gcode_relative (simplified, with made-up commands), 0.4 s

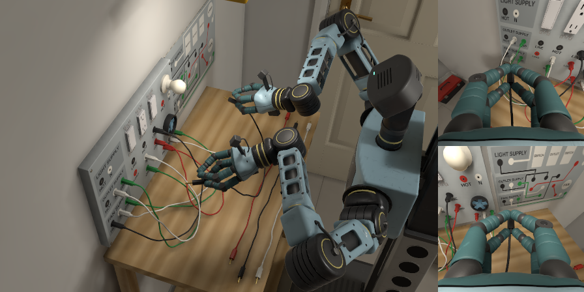R 481 -46 256, 88 -23 -41, -26 -97 0, 0, tips 19 -6 131, 19 6 131, -19 9 132, -19 -9 132. L 466 268 255, 83 38 -41, 42 -91 0, 0, tips 19 5 131, 19 -7 132, -19 -9 131, -19 9 132. Base. Camera 173 1005 1169, 23 -66 -71, -94 -34 0

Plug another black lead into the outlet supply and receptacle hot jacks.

T1 G91 G1 X0.3 Y-0.7 Z-0.1 A-0.1 B0.0 C0.0 S0.3
T2 G91 G1 X0.2 Y-0.6 Z0.1
M100 (base) 3.4 41.9 0.0
